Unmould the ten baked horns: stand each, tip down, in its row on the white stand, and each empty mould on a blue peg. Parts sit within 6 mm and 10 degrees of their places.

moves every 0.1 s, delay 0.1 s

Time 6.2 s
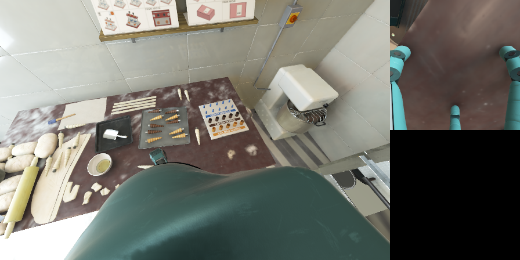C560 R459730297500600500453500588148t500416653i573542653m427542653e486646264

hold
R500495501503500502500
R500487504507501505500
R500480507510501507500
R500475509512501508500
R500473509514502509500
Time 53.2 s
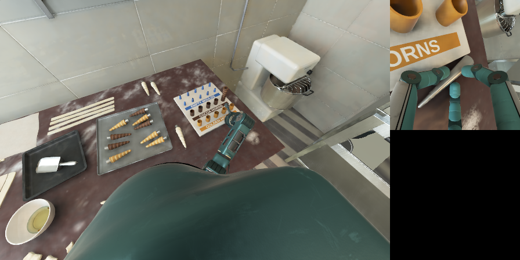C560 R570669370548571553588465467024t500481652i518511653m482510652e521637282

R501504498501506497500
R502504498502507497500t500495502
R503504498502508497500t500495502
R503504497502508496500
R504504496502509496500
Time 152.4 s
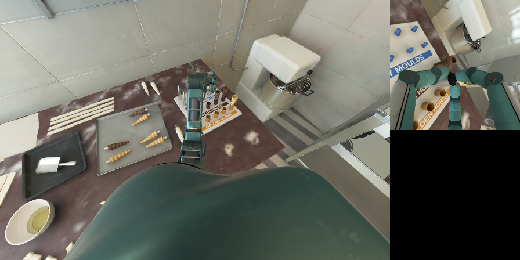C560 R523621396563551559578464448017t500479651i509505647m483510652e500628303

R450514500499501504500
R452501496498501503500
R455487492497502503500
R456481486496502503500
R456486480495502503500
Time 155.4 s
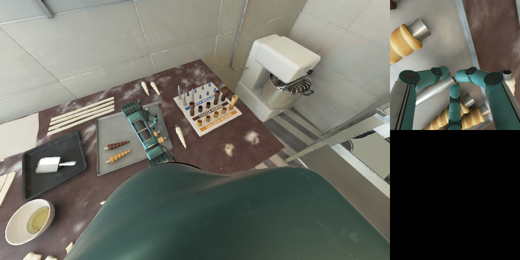C560 R440667361533592521586480453017t500480651i509505647m483510652e470633289

Rt500499500m499500500
Rt500499500i501501500m499501500
Rt500498500i502501500m499501500
Rt500498500i503502501m498501500
Rt500496500i504502501m497502500
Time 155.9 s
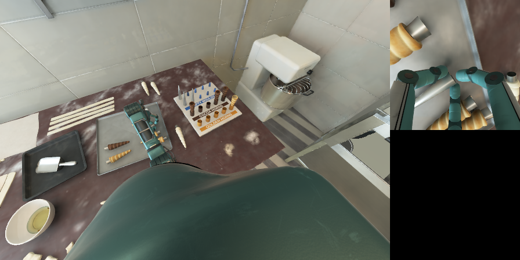C560 R440668361531593521586481453021t500477652i510506647m481511652e471633288

Rt500497500i506503501
Ri508505503m497501500
Ri508505503
Rt500499501i507504503
hold
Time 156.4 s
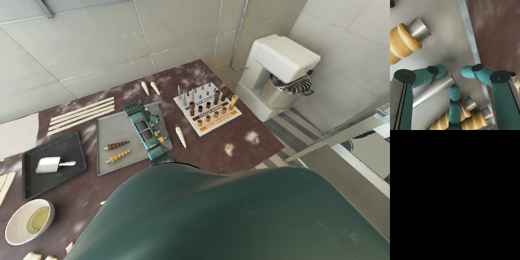C560 R440668361531593521586481453033t500474652i520511651m477513652e471633288

Ri503502501
hold
Rt500499500m499500500
Rt500502500i499499500m502499500
R495498497501500498500t500503499i498499499m503498499
R489496494502500497500t500506498i493496498m507496498
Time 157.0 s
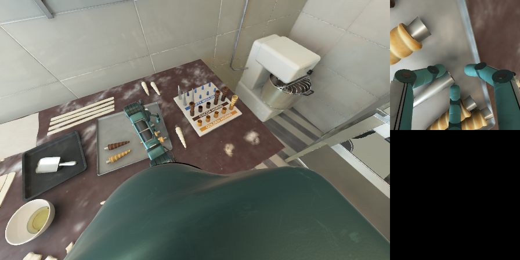C560 R440668361532593521586481453035t500474652i523513652m478513652e471633288

R487496493505499493500t500506498i492496497m507496497
R489498493507499489500t500499501i501501501m499501501
R490500493508499487500i503502502
R490501494509499487500
R491501495510499487500
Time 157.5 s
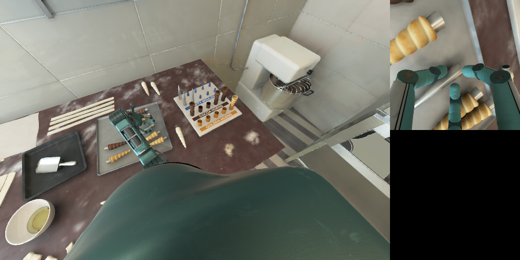C560 R435666358546583531583472452030t500476652i520512652m480512652e465633285

R491501495510499486500
R491501494509499486500
R491501494509499487500
R492501495509499488500
R492502496508499489500
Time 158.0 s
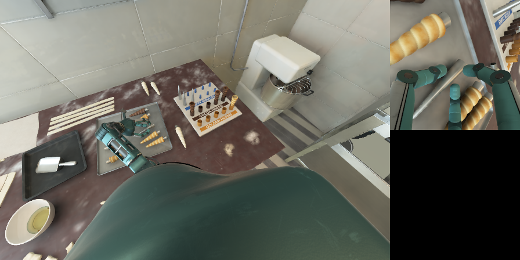C560 R431666355564562545575461447031t500476652i521512652m479512652e459632280

R495504497505499493500
R498506498502499497500t500503500i498499500m502499500
R500506499501500499500t500505500i496498500m504498500
Rt500505500
R500503500t500504500i496498500m503498500
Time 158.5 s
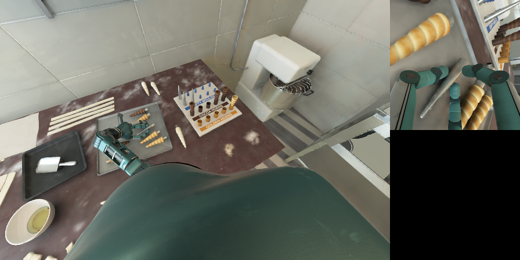C560 R429668355569553550572458445024t500480652i518510652m482510652e455631278

R500503501t500504500i496498500m503498500
Ri496498500m503498500
Rt500501499i498499499m502499499
Rt500504498i495497497m505497497
Rt500505497i495497496m506496496
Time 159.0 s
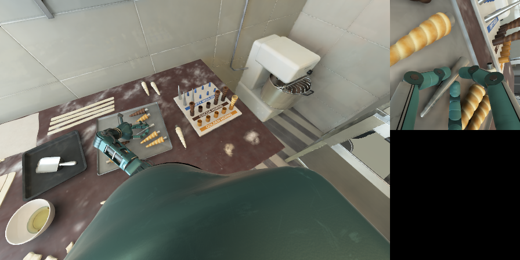C560 R429668355569553550572458445017t500483652i513508652m485509652e455631278

Rt500506497i495497497m507496497
Rt500506498
R500499500
R501491500499500499500
R501483502499499498500t500504498i501501501m505497498
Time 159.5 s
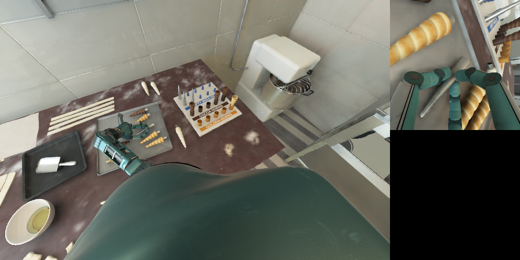C560 R429668354569553549572457445011t500484652i508505648m486508651e455631278

R502480506499496494500t500502499i504502502m503498499
R504481509499493490500m502499499
R505484513498491487500
R506487515497491485500
R507488517497490484500
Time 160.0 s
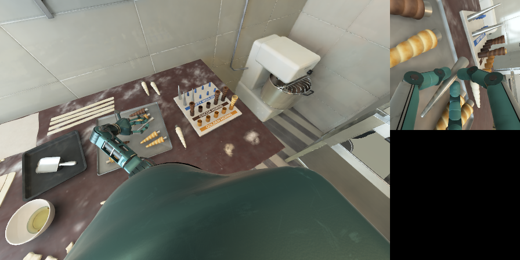C560 R431658360571541557568442456015t500484652i511507650m485509652e454630280

R508489519497490485500
R510490521497490485500
R510490522497490485500
R510490522496490485500
R510491523496490485500
